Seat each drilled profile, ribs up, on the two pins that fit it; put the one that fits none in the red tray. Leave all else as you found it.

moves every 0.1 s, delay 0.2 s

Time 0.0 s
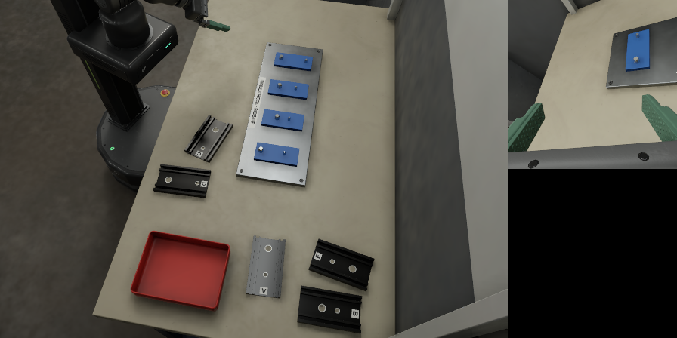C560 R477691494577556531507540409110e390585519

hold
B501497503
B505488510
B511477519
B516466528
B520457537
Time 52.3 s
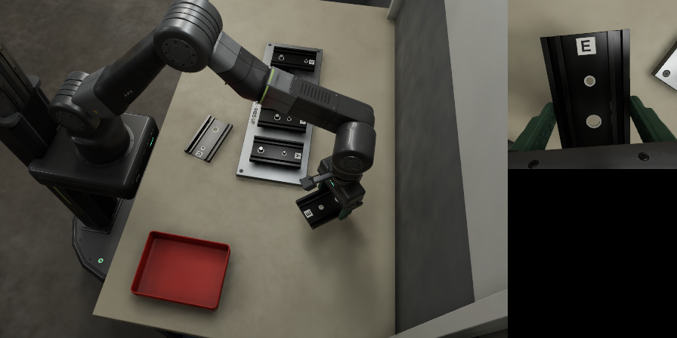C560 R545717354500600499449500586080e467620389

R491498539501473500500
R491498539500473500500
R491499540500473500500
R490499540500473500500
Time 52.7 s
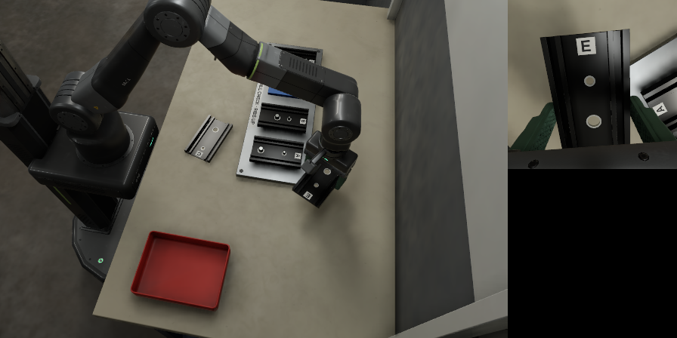C560 R541717371500600500418500557080e463614398

R490498539500472500500
R491498539500472500500
R491499539500473500500
R491499539501473500500
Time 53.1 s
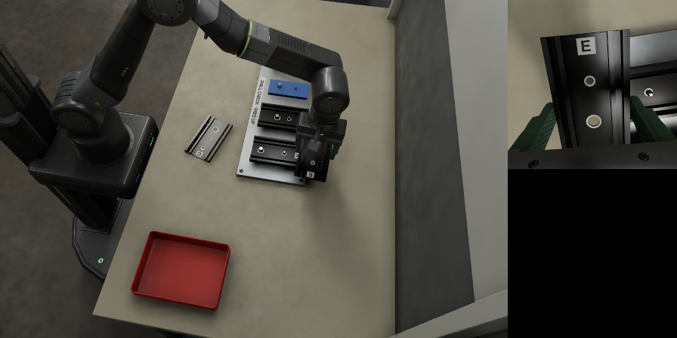C560 R537717389501600500402501518080e459610406

R491499539501473500500
R491498539500473500500
R490498539500472500500
R491499539500472500500
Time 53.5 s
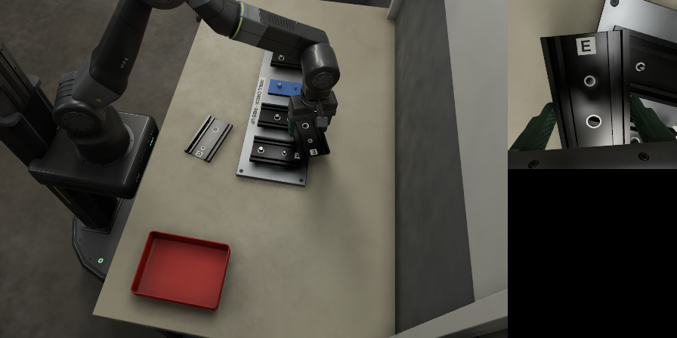C560 R533717406501600500403501476080e455608414

R491499539500473500500
R491499539501473500500
R490498539501473500500
R490499539500473500500
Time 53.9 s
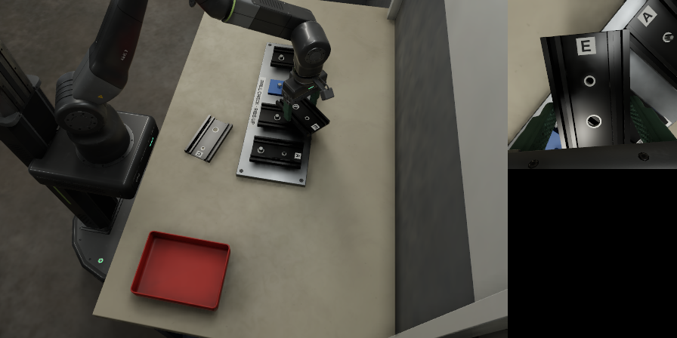C560 R529717424500600500422500438080e452606422

R491500538500473500500
R491501536501474500500
R492503534501476500500
R493508526500481500500
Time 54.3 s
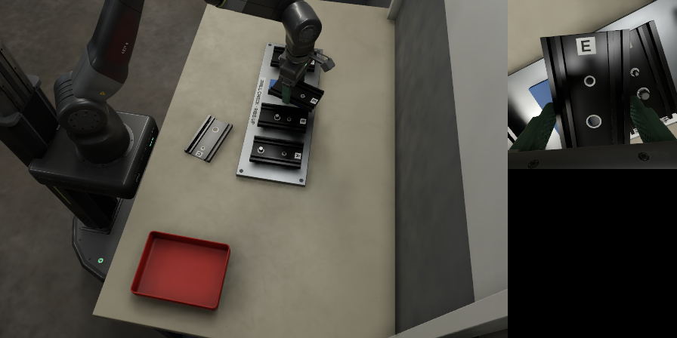C560 R525717441500600500454500411080e449606430

R495512517500487500500
R497512508
R498509502501498499500
R499504499
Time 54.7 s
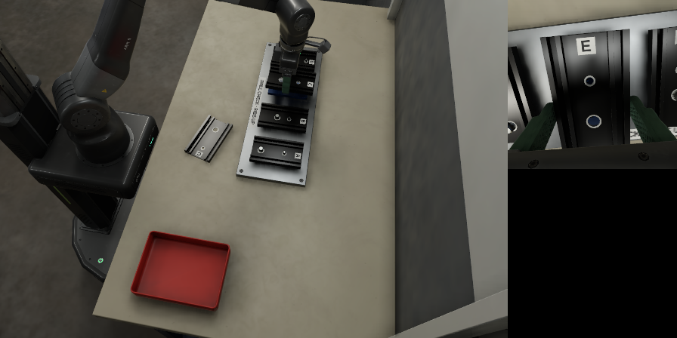C560 R522721453500600500482500402080e449608436

R499500499
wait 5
R499498498
hold
hold
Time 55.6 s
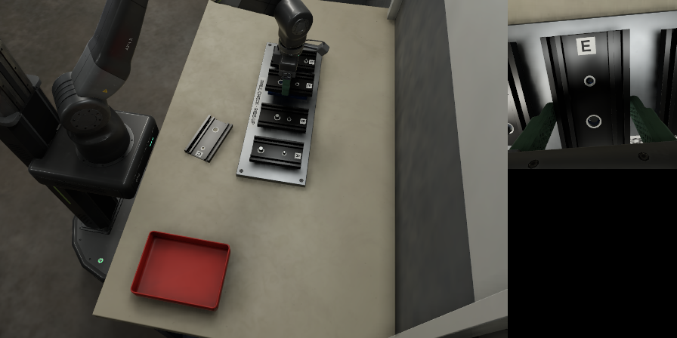C560 R522724454501600501484501401080e450608437

hold
R498500500500501500500
R497502501
R498503501
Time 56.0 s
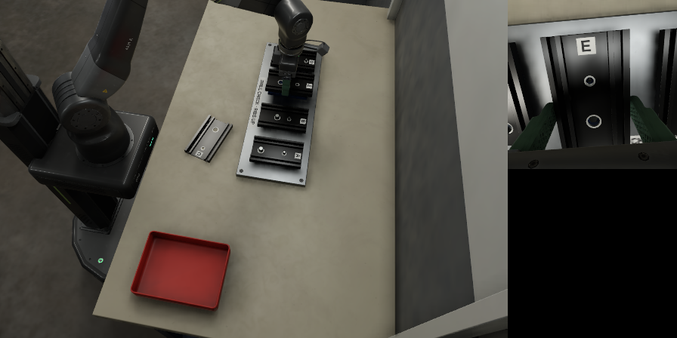C560 R522723454500600501483501401080e450608437

R499504500
R499505499
R499506499
R499507499
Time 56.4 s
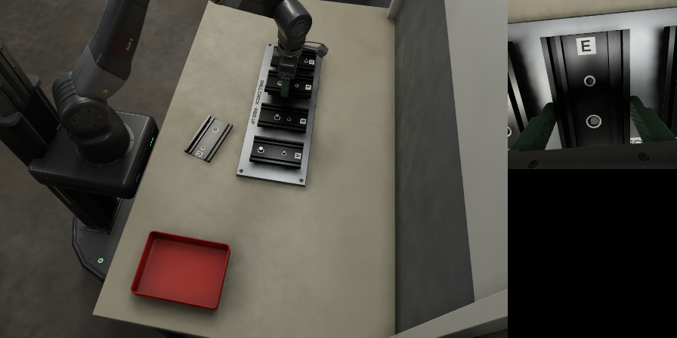C560 R521726454500600501483501401080e450609437

R499505499
R499502499
hold
hold
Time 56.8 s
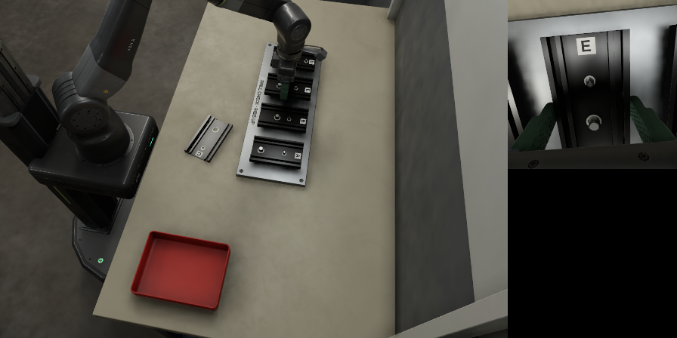C560 R521728454500600501483501401080e452610438

R499500499500500500518
hold
hold
hold
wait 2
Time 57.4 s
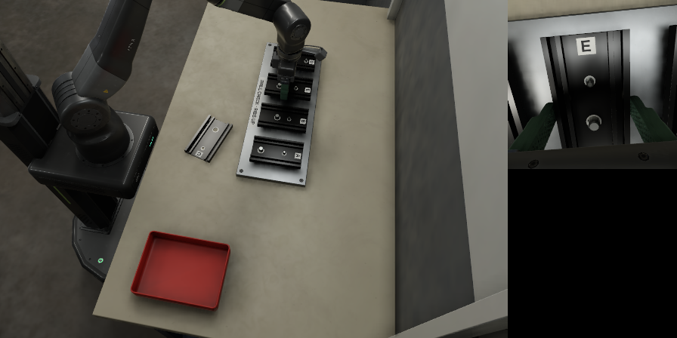C560 R521728454501600500483501401092e452610438

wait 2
R499490500
R498481499500501500500
R491474494500508499500
R484472489500516499500
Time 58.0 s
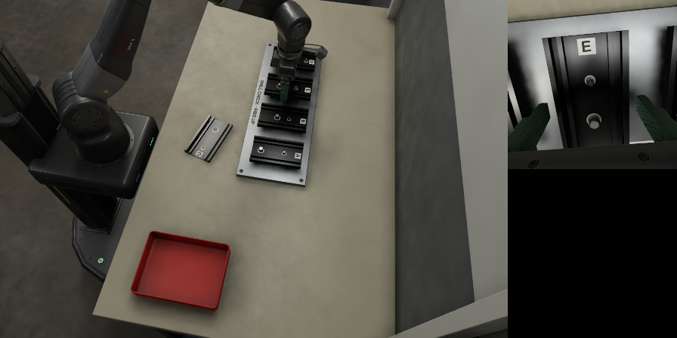C560 R521726454500600500483500402098e451610438

R478479485499522498500
R475490483498526497500
R474496482497527496500
R473498481497527496512
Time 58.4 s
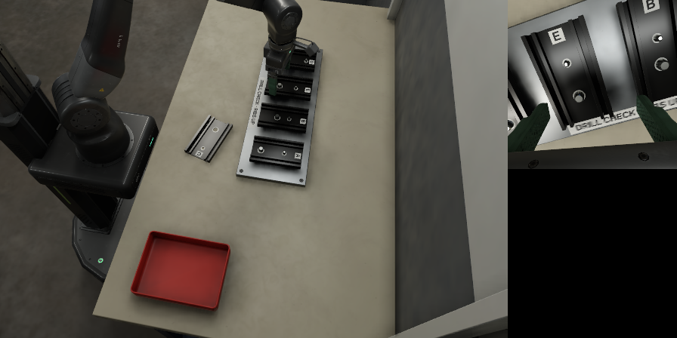C560 R514717449503600499457500410098e442602433

R473499481495527495500
R474499481494527495500
R474499481493526495500
R474500480492526495500
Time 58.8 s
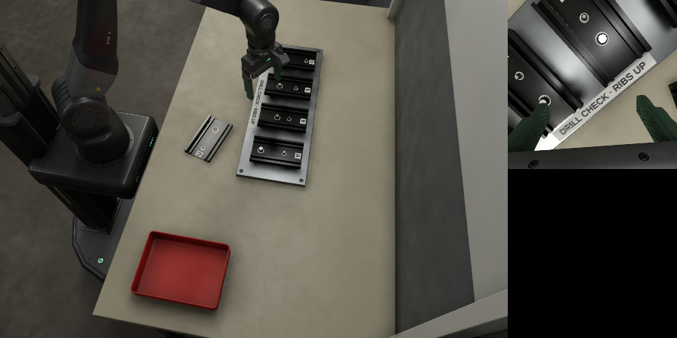C560 R503716441508599491424500435099e433597430

R475500481490526496500
R474501481489525497500
R474501481488525497500
R474501480487525498500
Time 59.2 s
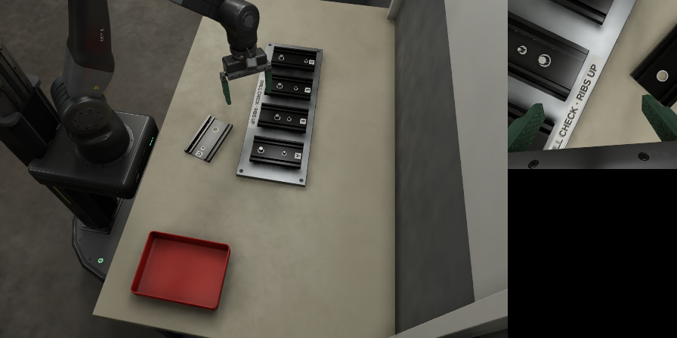C560 R492716432508596475405500469110e427594429

R473502481486525500500
R473503482486524501500
R474502483486523502500
R475502483486522503500
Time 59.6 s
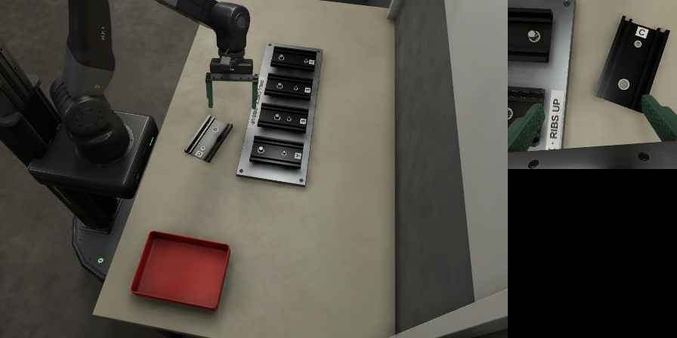C560 R481717424497589455400500507110e426594431

R478502486488519504500
R482502489490515504500
R488501493493510503500
R492500496496506503500
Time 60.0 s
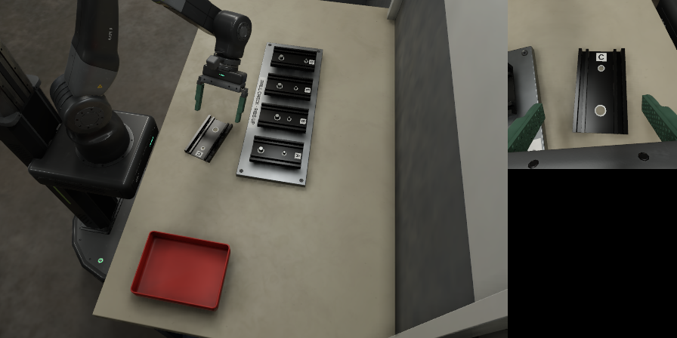C560 R471718417477578442407500537110e432598435

R495500497
hold
R500500499500500500500
R500500500
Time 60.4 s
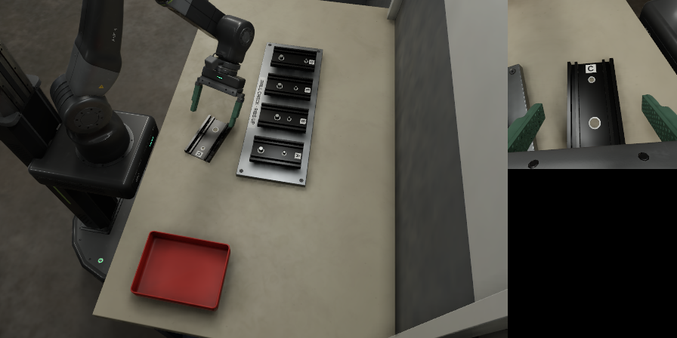C560 R468719416470574440410500544110e435600437

R499500499
R497504496
R496510493
R495517490500500499500
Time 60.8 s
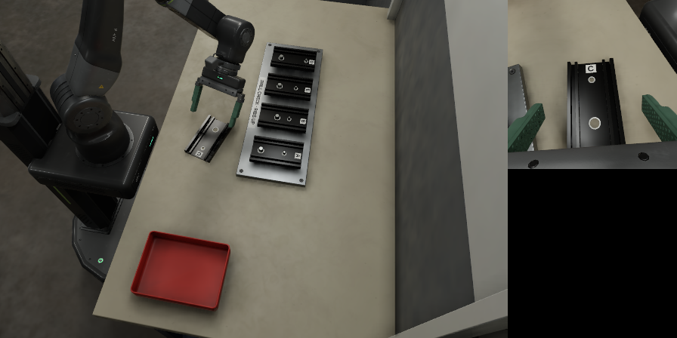C560 R468719415470574440410500544110e435600437

R494522488
R495522490
R497518495500500500500
R499513498
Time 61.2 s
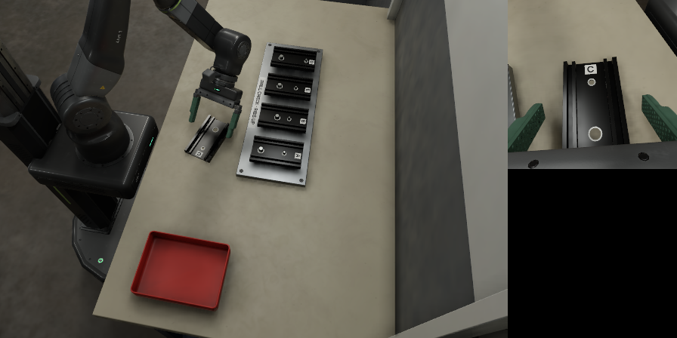C560 R466727411471574440410500544110e440602438

R499509499
R499505499
hold
hold
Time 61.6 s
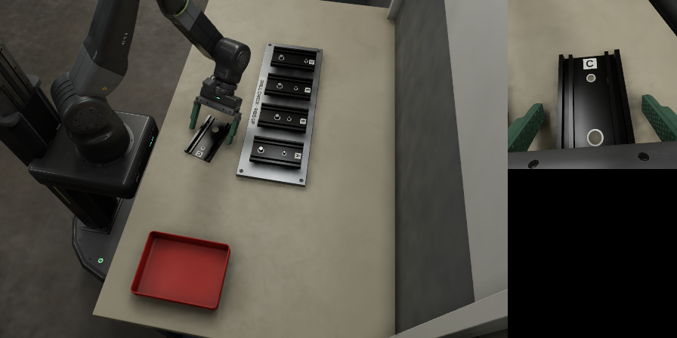C560 R466733410470574440410500544110e444606440

R499499500500500500460
R499499500500500500460
R500499499500500500460
hold
R499500499
R499500500500500500465
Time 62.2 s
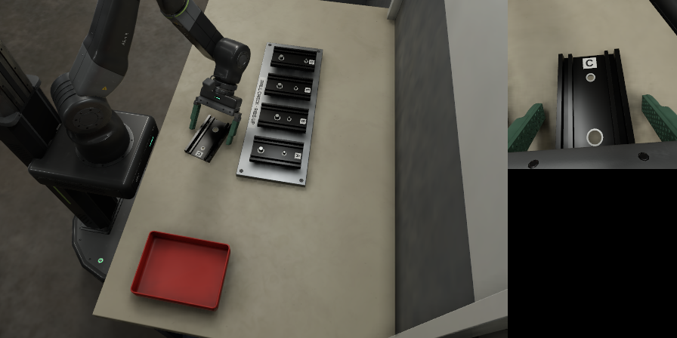C560 R466733410471574440410500544110e445606440

hold
hold
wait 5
R499491499
R499481498
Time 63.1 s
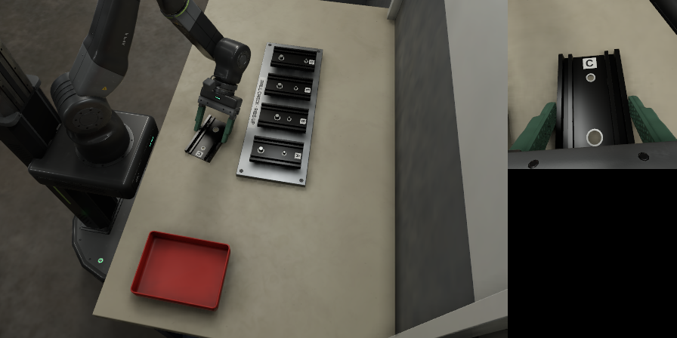C560 R466733410470574440410500544079e445606440

R498469495501497500500
R498461490503493500500
R497462480506486498500
R497468470509480496500
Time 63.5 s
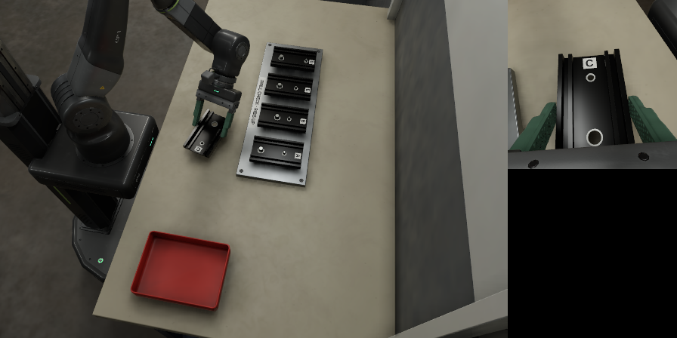C560 R466723409473575440409499541079e438601437

R497476466510476494500
R497482464509475493500
R496486461508475493500
R496488458506475493500
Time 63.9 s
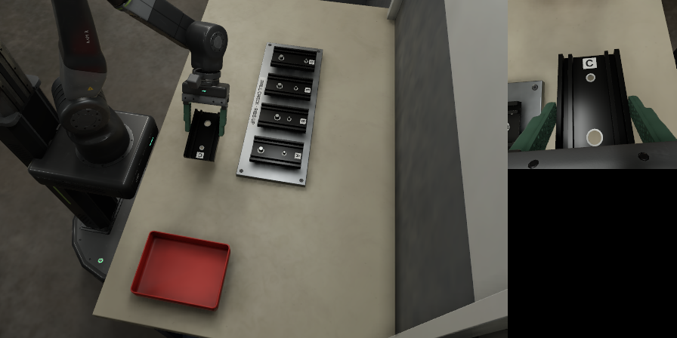C560 R465710396496584446401502511079e416589421

R495490454503475493500
R494491452500475494500
R493493453497478496500
R494496454495481497500
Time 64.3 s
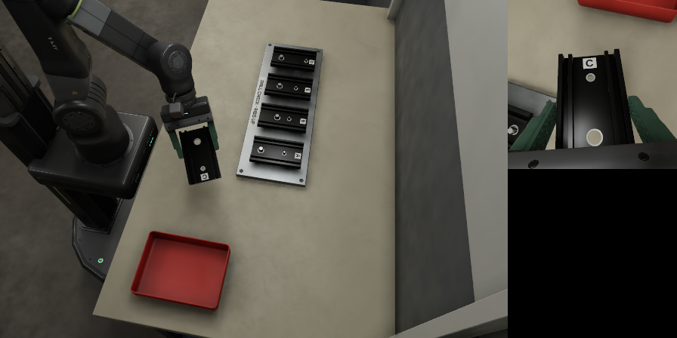C560 R463706377523587457404512474079e394585408

R494498457495482499500
R494501460495484500500
R495501463495486500500
R496502471496488501500
